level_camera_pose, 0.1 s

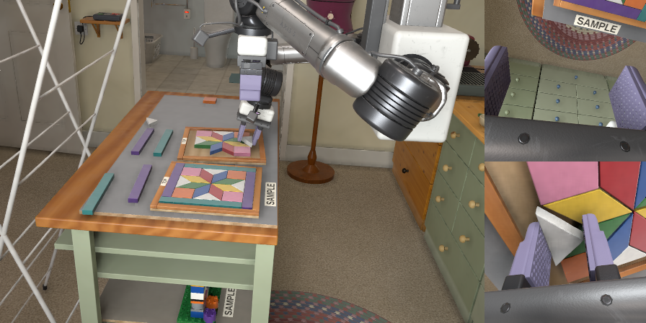R 38 518 1317, -25 97 -1, -97 -25 -1, 32. L 27 263 943, 0 100 0, 2 0 100, 94. Base. Camera 1419, 2 41 91, 100 -5 0
R510630579475597499403475499032 L507566486500600500502500600094 B500500500

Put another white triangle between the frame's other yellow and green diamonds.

R510631579475597499403475499031
